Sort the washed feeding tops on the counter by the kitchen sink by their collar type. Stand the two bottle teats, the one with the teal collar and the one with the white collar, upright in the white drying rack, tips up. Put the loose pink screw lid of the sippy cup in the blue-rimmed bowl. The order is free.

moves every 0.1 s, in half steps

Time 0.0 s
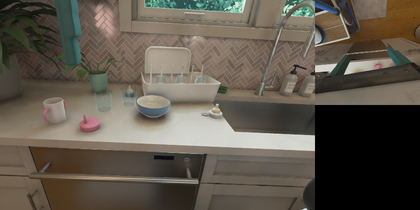C525 R462512293500600500401500489110

R501502498
R499506504
R496514516500500500496
R491528537
R486540559500500500495
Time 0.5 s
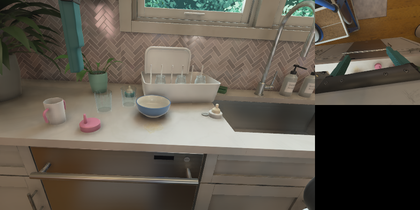C525 R461515298500600500401500488106

R484550572
R483554577502500499496
R483556579
R481556579501500502495
R481554579
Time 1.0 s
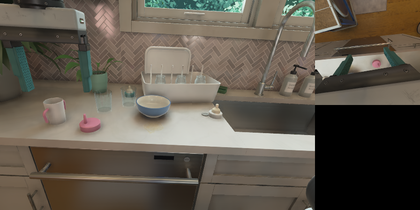C525 R455531322500600499401500489092

R483554579502500499497
R483554577
R481554577
R481554579
R483556579
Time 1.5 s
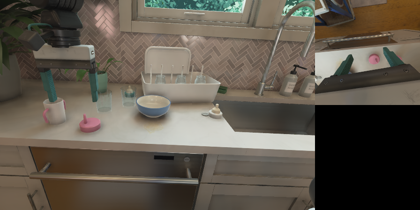C525 R449546344500600500401500488089

R483554579
R483554579
R483554577
R482552575
R486546566
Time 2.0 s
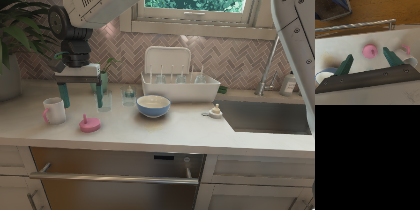C525 R444559364500600500401500488089

R489538552
R493526537
R493516522
R496508509
hold
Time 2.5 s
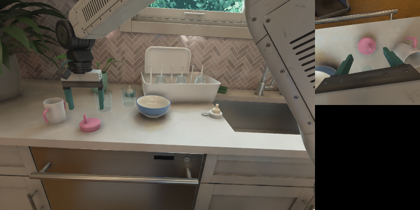C525 R442566374500600500401500488089

R501500498
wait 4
R501500496
hold
hold
R501502498500500500497
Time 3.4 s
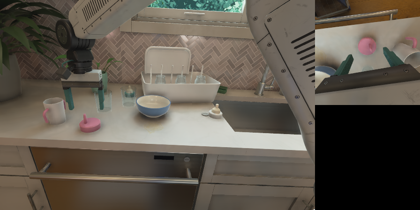C525 R442566373500600500401500488089

R502512499
R502524499
R502540499
R504554499501500502497
R502554499
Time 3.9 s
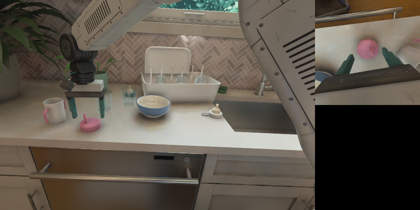C525 R443576374500600500401500488083

R501542498500500500497
R501530496
R501520498500500500497
R499508498
R499502498
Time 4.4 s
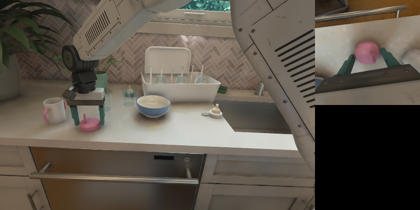C525 R443582374500600500401500488077

hold
hold
R501500498500500500497
hold
R499500498500500500497
hold
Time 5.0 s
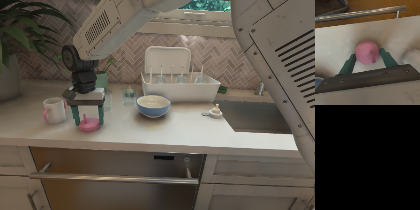C525 R443582374500600500401500488071

R501500498500500500497
R501500498
hold
hold
R502488499
R506474500
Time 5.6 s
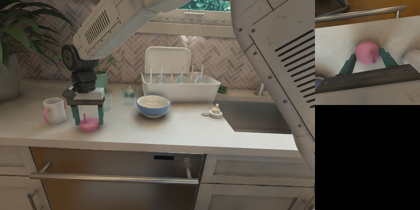C525 R443581374500600500401500488070

R523458510
R545450521
R562446532
R572450537
R576458540
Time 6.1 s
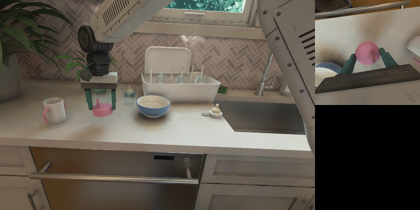C525 R455567381500600500401500488070

R581464541
R581470541
R583474542502502499500
R584482544
R586492544
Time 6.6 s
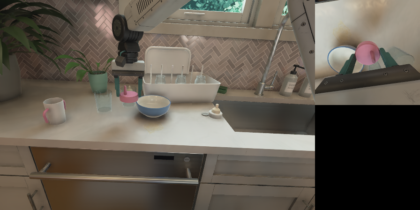C525 R478559394499600500401499489070

R581504543
R576510540
R564516533
R550518524
R531518515
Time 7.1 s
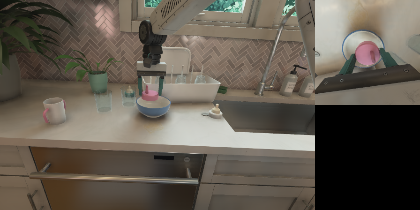C525 R496562404499600500401499489070

R518512508
R509506502
hold
hold
hold
R502512499
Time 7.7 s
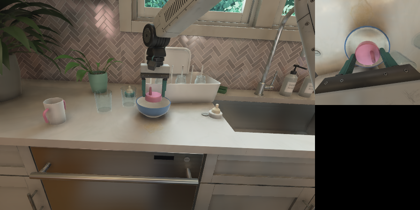C525 R499564406500600500401500489070

R502528501499498498500
R502546501
R502558499
R503554497
R501542498
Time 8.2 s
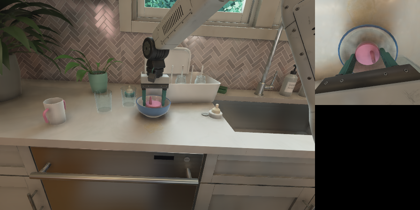C525 R500576406501600500401501488070

R499526498
R499516498500500500506
R501508498
hold
hold
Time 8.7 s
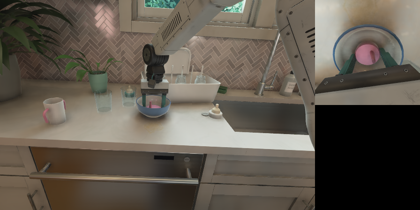C525 R500580406501600500401501488070

R499500498
hold
hold
hold
R501484498
R501466498
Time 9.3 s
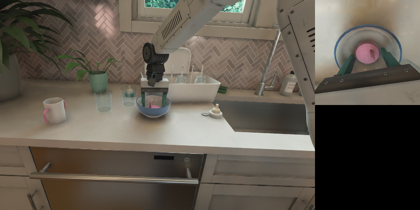C525 R500578406501600500401501488076

R499446498
R499434498
R495434505
R486442518500500500486
R471444539502498501500
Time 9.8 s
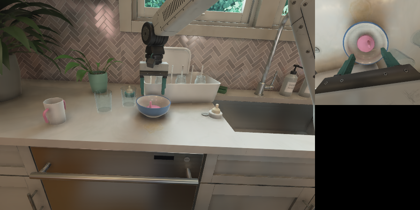C525 R497561410500600500401500488076

R459442558506498500470
R450448571506498500500
R445458576507496502483
R442472581509496502500
R441484583509496502500
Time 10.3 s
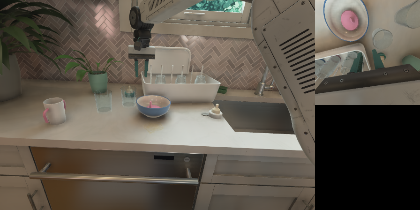C525 R482549431499600507401500485029

R441502583509496502500
R443518583509496502500
R445538576509498502500
R452550568509498502500
R462552551
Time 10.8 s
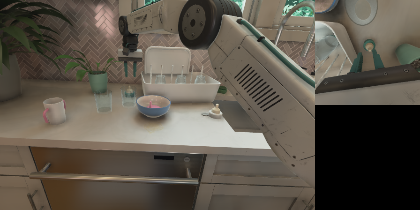C525 R467557452498599513402500482029

R474550536
R485536522502498501500
R492522510
R498508501
R499504498
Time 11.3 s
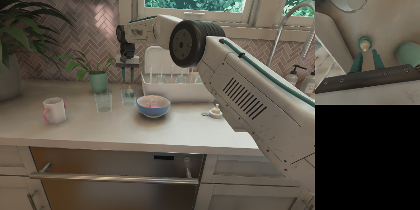C525 R464564457497599514402500481029

hold
hold
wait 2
R503500495
hold
R503500495
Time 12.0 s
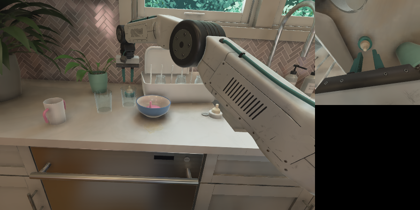C525 R464564457497599514402500481029

hold
hold
R508512498499502498497
R513524501498502499496
R511536501
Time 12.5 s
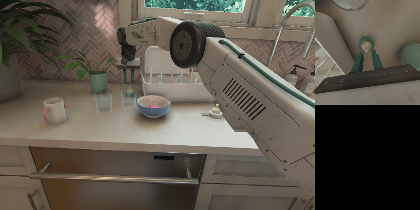C525 R465568458498599513402500482025

R506540498498500501497
R503534497
R503522497500500500497
hold
R501502496
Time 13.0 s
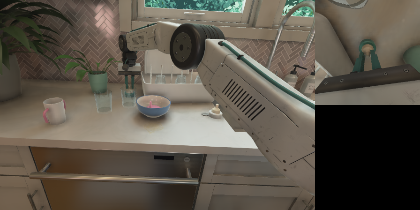C525 R466574458498599512402500482019

hold
hold
R501500496500500500497
R501500496500500500496
R501500496500500500497
hold
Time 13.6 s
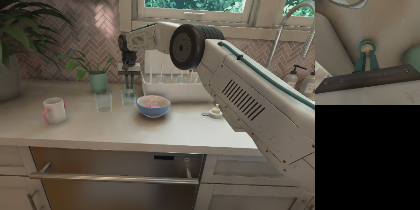C525 R466574458498599512402500482013

R503500497500500500497
hold
hold
R501500496
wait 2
R501484496
R501462496502500499500
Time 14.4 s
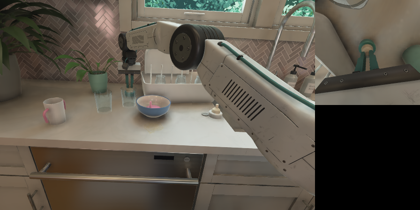C525 R466571458498599512402500482012

R503434495
R505410495504500501500
R510398497507500502500
R514398498509500502500
R525402502511500501500
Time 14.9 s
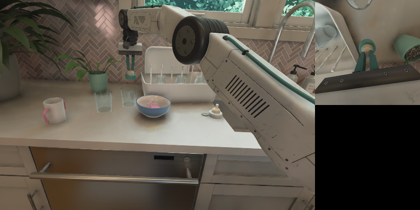C525 R468546458497598518402500482012

R536404505513500501500
R555414513511500501500
R569428519509500502500
R583442524506500500500
R589460526504500499500
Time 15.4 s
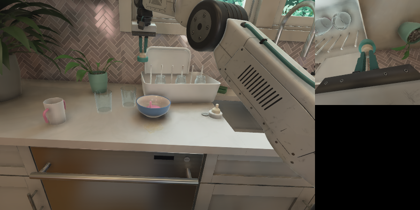C525 R485525465496597526402500482012

R595478531
R599488530
R602498534
R601500532
R599506532502500499500
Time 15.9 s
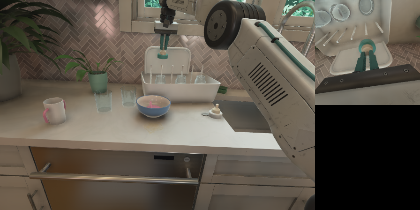C525 R512523476496596526402500482012

R599508530
R599508530502500501500
R594510529504500501500
R581508525
R564506516504500499500
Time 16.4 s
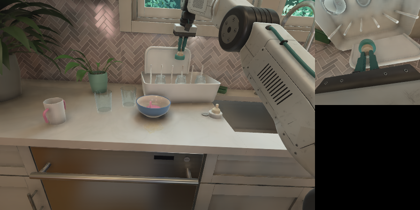C525 R536524486495596528402500482012

R544506509504500499500
R527498501
hold
hold
hold
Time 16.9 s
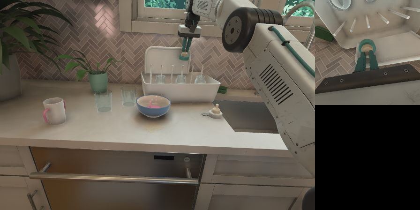C525 R541525487495595530402501482012

hold
R502502493
hold
hold
R500502492
hold
